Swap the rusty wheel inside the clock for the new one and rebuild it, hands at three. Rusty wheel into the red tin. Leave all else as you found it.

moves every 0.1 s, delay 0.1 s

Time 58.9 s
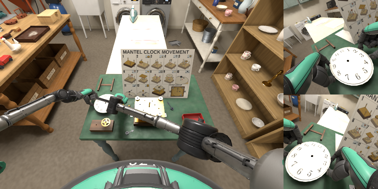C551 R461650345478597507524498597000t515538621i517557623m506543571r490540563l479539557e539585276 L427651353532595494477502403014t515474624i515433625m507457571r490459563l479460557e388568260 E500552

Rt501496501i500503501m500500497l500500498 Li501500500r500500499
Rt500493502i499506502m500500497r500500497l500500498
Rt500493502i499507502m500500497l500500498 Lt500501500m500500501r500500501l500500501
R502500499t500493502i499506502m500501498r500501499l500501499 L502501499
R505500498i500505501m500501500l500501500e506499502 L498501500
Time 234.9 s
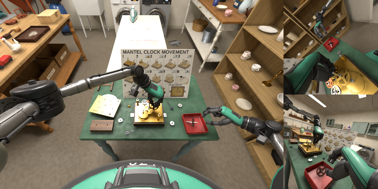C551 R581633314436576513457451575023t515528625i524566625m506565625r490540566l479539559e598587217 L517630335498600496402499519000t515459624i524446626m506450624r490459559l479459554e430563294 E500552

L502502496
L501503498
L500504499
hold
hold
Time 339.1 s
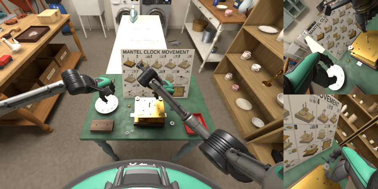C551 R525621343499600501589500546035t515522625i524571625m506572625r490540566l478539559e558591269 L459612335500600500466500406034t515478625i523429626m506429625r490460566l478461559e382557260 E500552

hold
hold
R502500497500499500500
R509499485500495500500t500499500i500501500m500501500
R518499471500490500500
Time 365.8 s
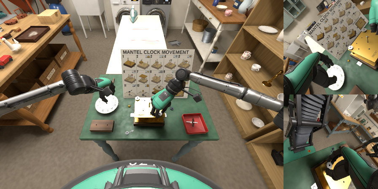C551 R522628320501600500403501477017t516530624i524562625m507562625r490541557l479541552e604560274 L459612334500600500466500406034t515478625i523429626m506429625r490460566l478461559e382557260 E500552

R501499499500553501500
R500499499501551501500e517503472
R499499499501549501500r500502499l500501500e508521467
R500499499501551501500e497538463
R500500500501554501500
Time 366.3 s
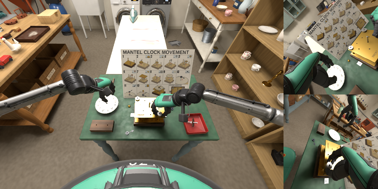C551 R522628319500600500415500553017t515530624i524562625m507562625r490543556l478542551e611567259 L459612335500600500466500406034t515478625i523429626m506429625r490460566l478461559e382557260 E500552

R500500500501558500500
R500499500500560500500
R501499500500562500500
R501499500500563499500
R501499500500563499500
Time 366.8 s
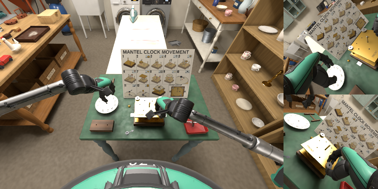C551 R522628320498600500512501599017t516529624i524562625m507561625r490543556l478542551e594587252 L459612335500600500466500406034t515478625i523429626m506429625r490460566l478461559e382557260 E500552

R500499500500563499500
R500499500500550499500t500507499i500497500m500496499
R500499500500528498500t500501500i500501500m500501500
R500499500500497498500t501500500i500502500m500501500
R500499500500467499500t501499500i500502500m500502500e536487499
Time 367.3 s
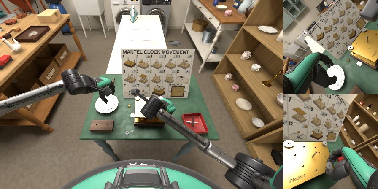C551 R522628320499600501568500573020t516528625i524563625m507562625r490543556l478542551e574596253 L460612334500600500466500406034t515478625i523429626m506429625r490460566l478461559e383557260 E500552

R501499500500447499500t501498500i500503500m500502500
R501500500500440499500t500498500i500503500m500503500
R500500499500439500500t499497499i500503500m500503500e559462498
R499499499500439501500
R499499499500440501500t500499500
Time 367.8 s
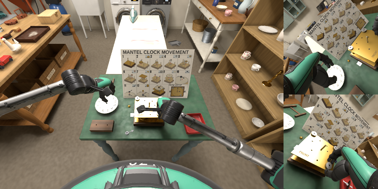C551 R522629320501600500488500599026t516525624i524566625m507566625r490543556l478542551e601581253 L459612335500600500466500406034t515478625i523429626m506429625r490460566l478461559e382557260 E500552

R499499500500442501500i500501500m500503500r500499501l500499501
R500499500500444501500t500501500r500498503l501498502e521463519
R500499500500446501500i500502500r500498504l501498503e513461529
R500499500500448501500t499500500r500499504l501499504e505462535
R501499501500450501500r500500503
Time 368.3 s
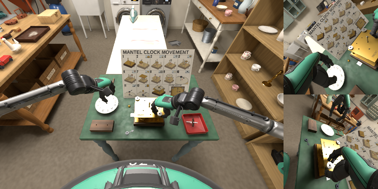C551 R522629319501600500411501545029t516525624i524568625m507569625r490541559l478540553e611562264 L459612335500600500466500406034t515478625i523429626m506429625r490460566l478461559e382557260 E500552

R500499501500450501500r500500502l500500502
R499499500499447501500r500499503l500500502e477502529
R499499500499443501500r500499503
R499499500500440500500r500500502l500500502
R498499500500439500500r500500502
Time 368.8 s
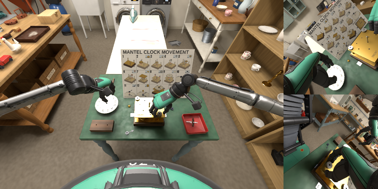C551 R522628320500600501415500447030t515524624i524569625m507569625r490541564l478540557e599562279 L459612334500600500466500406034t515478625i523429626m506429625r490460566l478461559e382557260 E500552

R498499500500438499500l500500501
R499499500500438499500l501500501e454493532
R499499499500439499500t500505500i500497500m500495500r500500501l501499502
R500499500500439498500
R500500499500451498500i500497500
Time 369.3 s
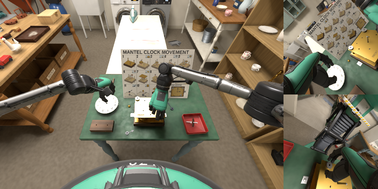C551 R522628320498600501494501400026t515526624i524567625m507567625r490541566l479539559e578560293 L459612335500600500466500406034t515478625i523429626m506429625r490460566l478461559e382557260 E500552

R500499500500474498500t499504500i500497500m500495500
R500499500500492499500t499504500i500497500m500495500
Rt499499500i500497501m499500500
R500500500500512500500t500501499i500501500m499498499
R500500500500535500500t500507498i499499499m499496498r500500499l500500499e518503493
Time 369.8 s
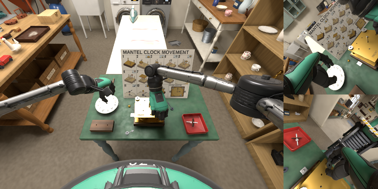C551 R522628320499600501526501404020t515528625i524564626m506564626r490541566l479539560e575559294 L459612335500600500466500406034t515478625i523429626m506429625r490460566l478461559e382557260 E500552

R500500500500553500500t501512497i499496498m500493497r500500497l500500497
R501500500499559501500m500494498l501500497
R501500499499560501500t502512497i499495499m500494498r500500497e543506473
R501499499500561501500t503513497i499494499r500500497l501501497
R501499499500561501500m500494498
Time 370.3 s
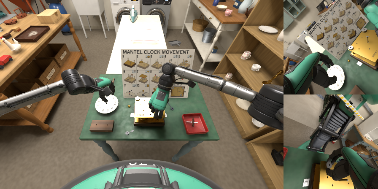C551 R522628320500600501439501421017t514530624i523564625m506562625r490540563l479539557e593562283 L459612334500600500466500406034t515478625i523429626m506429625r490460566l478461559e382557260 E500552

R501500499500561501500t503513496r500500497
R500500498500558501500i499494498r500500497l500500498e537493466
R500500498500555501500l500500498
R500500498500552502500r500501497l500500498
R499500498500550502500e515510469
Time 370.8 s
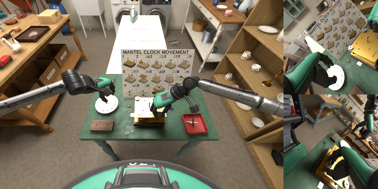C551 R522628320501600500400501509017t514531624i523564625m506561625r490540559l479540553e609559268 L459612335500600500466500406034t515478625i523429626m506429625r490460566l478461559e382557260 E500552

R498499498500550501500e504530464
R499500498500552500500t504513496r499501499l500501499e494541462
R499500499501554500500
R499499499501556500500
R499499500501559500500r500501499l500501499
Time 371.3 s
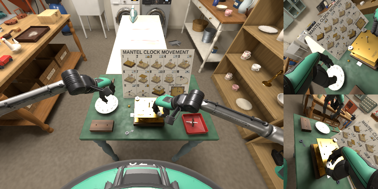C551 R522628320500600500445500583017t514531624i523564625m506561625r490542557l478541551e606576253 L459612335500600500466500406034t515478625i523429626m506429625r490460566l478461559e382557260 E500552

R499500500501561500500
R499499501501561500500
R500499501500561500500
R500500501500561500500e434530506
R498499500500549499500t508514497r500501500
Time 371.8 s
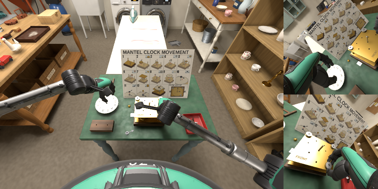C551 R522629320498600500553501585015t510531623i523563625m506559624r490542556l478542551e580595251 L459612335500600500466500406034t515478625i523429626m506429625r490460566l478461559e382557260 E500552

R497499501500527499500t511514497
hold
Rt513511497i499494498
Rt514511497
Rt511509498i499495499m500498499
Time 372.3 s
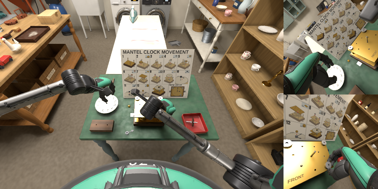C551 R522628319499600500571500570012t509533623i524563625m506558624r490543556l478542551e572597252 L459612335500600501466501406034t515478625i523429626m506429625r490460566l478461559e382557261 E500552

Rt503503500i500499500m500499500
Rt500499500i500501500m500501500
Rt500499500i500501500m500502500
Rt502498500i500502500m500502500
R498499501t502498500i500503500m500503500
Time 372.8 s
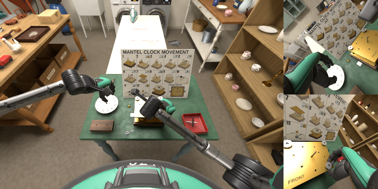C551 R522628319499600500571500570017t506530623i524565625m506560624r490543556l478542551e572597252 L459612335500600500466500406034t515478625i523429626m506429625r490460566l478461559e382557260 E500552

Rt504494500i500506500m500508500r500499501l500499501
Rt507492501i500507501m500512501r500500503
Rt508492501i500504501m500511501r500499505l500499504
Rt505496501m500505501r500497505l501497505
R500498500r500498506l501499506
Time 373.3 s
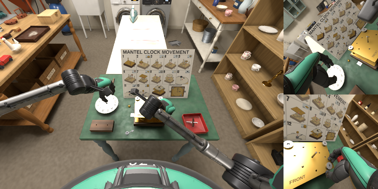C551 R522628320499600501571500570035t515522624i524571626m506573625r490541561l478539555e572597252 L459612334500600500466500406034t515478625i523429626m506429625r490460566l478461559e382557260 E500552

R500491500m500499500
R500484500t500501500m500499500r500501503l500501503
R500482499r500500502l500500502
R500484499
R500490500
